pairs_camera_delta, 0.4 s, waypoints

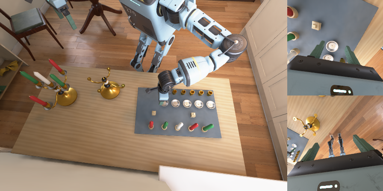R -380 -371 659, 3 42 91, -72 -62 31, 110. L 103 15 815, -3 42 91, -1 -91 42, 66. Base. Camera 837, -3 -42 -91

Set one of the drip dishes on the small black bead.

R: position x=+0 y=+0 z=+0 | L: position x=+21 y=+18 z=+24 rotation rx=-1.0 ry=+0.4 rz=-6.9 | base forward=+0 left=+0 turn_left=+0.0
